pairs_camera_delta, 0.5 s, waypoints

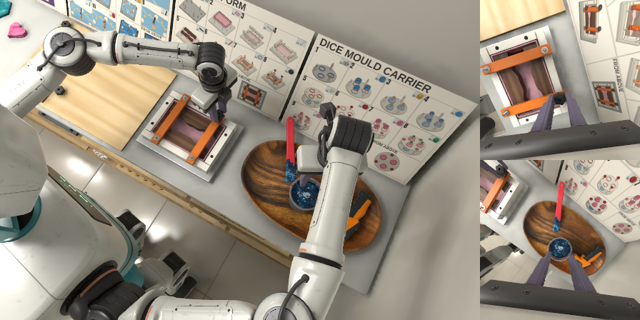R 177 48 779, 0 33 94, 100 1 -1, 45. L -64 -139 979, 0 33 94, 63 -73 25, 29. Base. Camera 962, 0 -33 -94

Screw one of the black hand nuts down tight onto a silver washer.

R: position x=+0 y=+0 z=-1 | L: position x=+0 y=+0 z=+0 rotation rx=+0.0 ry=+20.8 rz=+59.6 grip=-29 | base forward=+0 left=+0 turn_left=+0.0
